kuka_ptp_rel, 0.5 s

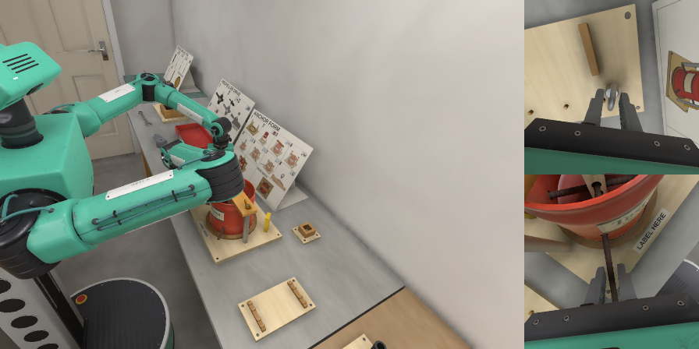R joints 104 5 -108 111 -95 85 -36, 467 33 76, 27 -22 -94, -63 -78 0, 18. L joints 100 43 -112 95 -83 75 -55, 621 247 51, -1 0 -100, 96 -27 -1, 23. Torso joints 567. Base. Camera 321 -752 768, 37 72 -58, 91 -40 8

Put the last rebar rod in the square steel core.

R: PTP_REL {A1 -0.34, A2 -3.46, A3 1.02, A4 0.73, A5 0.65, A6 0.89, A7 3.56}
L: PTP_REL {A1 -0.53, A2 -0.09, A3 -0.16, A4 -0.11, A5 -0.40, A6 -0.46, A7 0.08}
